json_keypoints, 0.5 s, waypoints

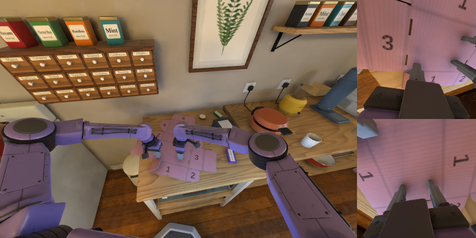R 514 45 15, 0 0 -100, 100 -8 0, 59. L 472 177 28, -2 -23 -97, -10 -97 23, 0. Base. Camera 130 9 662, 72 10 -69, 13 -99 0
{"right": {"points": [514.2, 45.2, 134.9, 474.9, 48.4, 14.9, 553.3, 41.8, 14.9]}, "left": {"points": [475.1, 204.3, 144.6, 471.4, 167.4, 30.0, 473.4, 186.8, 25.5]}, "base": [0.0, 0.0, 0.000]}

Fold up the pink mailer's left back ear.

{"right": {"points": [515.1, 44.7, 127.7, 474.7, 48.7, 7.9, 554.2, 41.8, 7.5]}, "left": {"points": [600.7, 259.9, 152.6, 599.5, 249.6, 32.6, 601.5, 269.5, 32.5]}, "base": [0.0, 0.0, -0.001]}
